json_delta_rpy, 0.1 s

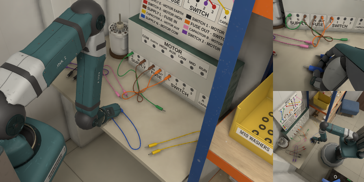R 501 -63 796, 46 37 -81, 63 -77 0, 0, tips 19 35 106, 19 56 107, 7 43 68. Base. Camera -258 -393 1717, 69 19 -70, 27 -96 1

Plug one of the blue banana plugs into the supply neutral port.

{"arm": {"position": {"x": 0.0, "y": 0.0, "z": 4.9}, "index": {"index_x": -0.3, "index_y": 1.1, "index_z": 0.7}, "middle": {"middle_x": 0.0, "middle_y": 0.0, "middle_z": -1.3}}}
